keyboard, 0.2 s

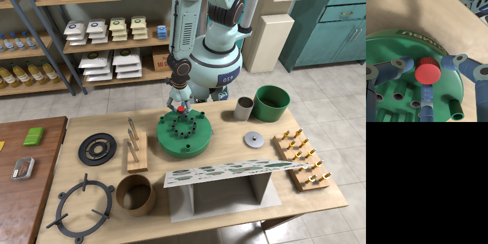R -17 681 596, 1 100 0, 98 -1 21, 42, tips 0 -28 146, 25 15 147, -25 14 146. Base. Camera 766, -1 80 61, 100 1 0

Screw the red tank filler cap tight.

> q1 x1
